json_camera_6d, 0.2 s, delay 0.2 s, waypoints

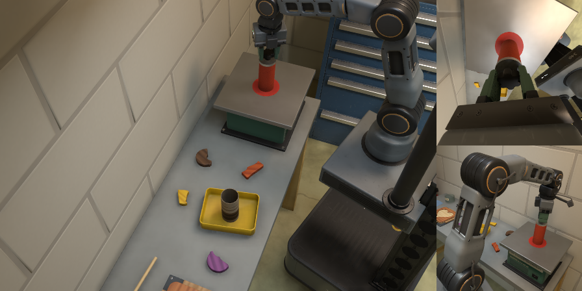R 156 -290 1455, 3 61 79, 99 -11 4, 36. Camera 1287, -4 -61 -79
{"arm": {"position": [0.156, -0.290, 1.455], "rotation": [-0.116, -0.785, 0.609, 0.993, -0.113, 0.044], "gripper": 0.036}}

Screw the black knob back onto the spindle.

{"arm": {"position": [0.156, -0.289, 1.455], "rotation": [0.657, -0.612, 0.441, 0.753, 0.505, -0.421], "gripper": 0.026}}
